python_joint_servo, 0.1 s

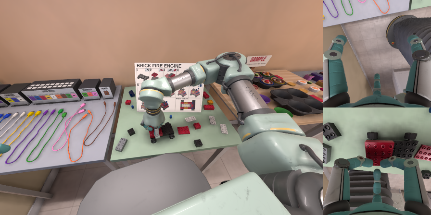R joints 98 28 -102 122 -117 94 7, 393 -83 66, 0 0 -100, -54 -84 0, 19, tips 0 -19 133, 14 8 132, -14 8 132. L joints 132 74 -92 124 -120 151 -86, 299 367 290, 0 0 -100, 17 -98 0, 142, tips 0 82 147, 71 -41 147, -71 -41 147. Torso joints 269. Base. Head -18 45. Camera 102 -23 527, 67 -22 -71, -31 -95 0
right.servo_j([1.713, 0.480, -1.784, 2.126, -2.037, 1.645, 0.130])
right.gripper.move(0.019)
right.move_thumb(0.000, -0.019, 0.133)
right.move_index(0.014, 0.008, 0.132)
right.move_middle(-0.014, 0.008, 0.132)
left.servo_j([2.303, 1.290, -1.608, 2.161, -2.093, 2.633, -1.497])
left.gripper.move(0.142)
left.move_thumb(0.000, 0.082, 0.147)
left.move_index(0.071, -0.041, 0.147)
left.move_middle(-0.071, -0.041, 0.147)
torso.move(0.269)
base.move(0.000, 0.000, 0.000)
head.move(-0.313, 0.784)

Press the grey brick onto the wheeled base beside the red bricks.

right.servo_j([1.745, 0.447, -1.770, 2.112, -2.002, 1.656, 0.064])
right.gripper.move(0.064)
right.move_thumb(0.000, -0.041, 0.143)
right.move_index(0.038, 0.022, 0.144)
right.move_middle(-0.037, 0.021, 0.144)
left.servo_j([2.301, 1.291, -1.608, 2.161, -2.093, 2.632, -1.497])
